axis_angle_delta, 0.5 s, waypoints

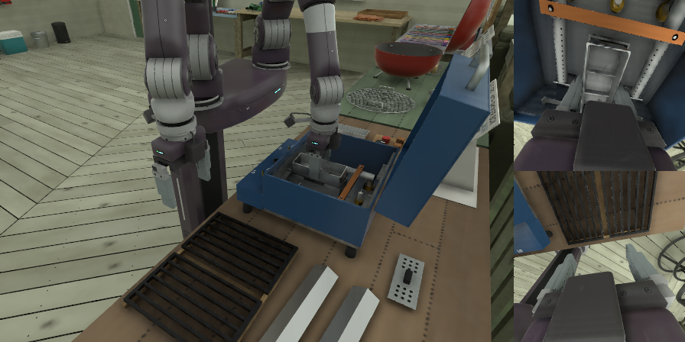R 199 -396 216, 0 1 -100, 0 -100 -1, 94. L 358 -56 128, 0 9 -100, 0 -100 -9, 55. Base. Camera 582 -745 594, -44 70 -56, 85 53 0

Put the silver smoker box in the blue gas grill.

right position: -0.1 0.0 0.0; rotation: -0.12 -0.96 -0.25 0.1
left position: 0.0 -0.2 -0.2; rotation: -0.99 0.12 0.02 3.6; gripper: 4.5
base: 0.0 0.0 0.0
